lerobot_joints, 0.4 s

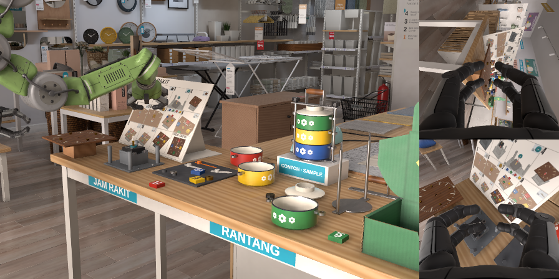R joints 17 -24 65 66 70 -88 61, 597 -177 214, 64 51 -58, 62 -78 0, 28, tips 18 -22 130, 18 22 131, -18 22 130, -18 -22 130. L joints 53 -7 51 23 115 -110 102, 500 343 102, 74 -65 -17, 13 -11 99, 17, tips 18 17 146, 18 -17 147, -18 -17 147, -18 17 147. Torso joints 776. Base. Camera -681 -1259 462, 82 53 -22, 55 -84 0
{"right_j1.pos": 16.9, "right_j2.pos": -24.3, "right_j3.pos": 65.1, "right_j4.pos": 66.1, "right_j5.pos": 70.1, "right_j6.pos": -87.8, "right_j7.pos": 60.8, "right_grip.pos": 22, "right_thumb_x.pos": 18.4, "right_thumb_y.pos": -22.0, "right_thumb_z.pos": 130.3, "right_index_x.pos": 18.4, "right_index_y.pos": 21.8, "right_index_z.pos": 130.5, "right_middle_x.pos": -18.4, "right_middle_y.pos": 21.6, "right_middle_z.pos": 130.4, "right_ring_x.pos": -18.4, "right_ring_y.pos": -21.6, "right_ring_z.pos": 130.5, "left_j1.pos": 52.9, "left_j2.pos": -7.2, "left_j3.pos": 51.0, "left_j4.pos": 23.1, "left_j5.pos": 114.8, "left_j6.pos": -109.9, "left_j7.pos": 101.9, "left_grip.pos": 14, "left_thumb_x.pos": 18.4, "left_thumb_y.pos": 16.9, "left_thumb_z.pos": 146.4, "left_index_x.pos": 18.4, "left_index_y.pos": -16.6, "left_index_z.pos": 146.8, "left_middle_x.pos": -18.4, "left_middle_y.pos": -16.6, "left_middle_z.pos": 146.8, "left_ring_x.pos": -18.4, "left_ring_y.pos": 16.6, "left_ring_z.pos": 146.8, "t1.pos": 776.3, "forward.pos": 0.0, "left.pos": 0.0, "turn_left.pos": 0.0}

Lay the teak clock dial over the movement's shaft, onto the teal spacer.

{"right_j1.pos": 17.8, "right_j2.pos": -24.6, "right_j3.pos": 65.1, "right_j4.pos": 66.2, "right_j5.pos": 71.1, "right_j6.pos": -88.4, "right_j7.pos": 60.3, "right_grip.pos": 22, "right_thumb_x.pos": 18.4, "right_thumb_y.pos": -22.1, "right_thumb_z.pos": 130.6, "right_index_x.pos": 18.4, "right_index_y.pos": 22.1, "right_index_z.pos": 131.1, "right_middle_x.pos": -18.4, "right_middle_y.pos": 22.3, "right_middle_z.pos": 131.0, "right_ring_x.pos": -18.4, "right_ring_y.pos": -22.1, "right_ring_z.pos": 131.1, "left_j1.pos": 52.9, "left_j2.pos": -9.6, "left_j3.pos": 52.9, "left_j4.pos": 24.3, "left_j5.pos": 114.7, "left_j6.pos": -109.9, "left_j7.pos": 102.4, "left_grip.pos": 14, "left_thumb_x.pos": 18.4, "left_thumb_y.pos": 17.3, "left_thumb_z.pos": 146.4, "left_index_x.pos": 18.4, "left_index_y.pos": -16.7, "left_index_z.pos": 147.0, "left_middle_x.pos": -18.4, "left_middle_y.pos": -16.7, "left_middle_z.pos": 147.0, "left_ring_x.pos": -18.4, "left_ring_y.pos": 16.7, "left_ring_z.pos": 147.0, "t1.pos": 776.2, "forward.pos": -7.5, "left.pos": -16.8, "turn_left.pos": 0.0}
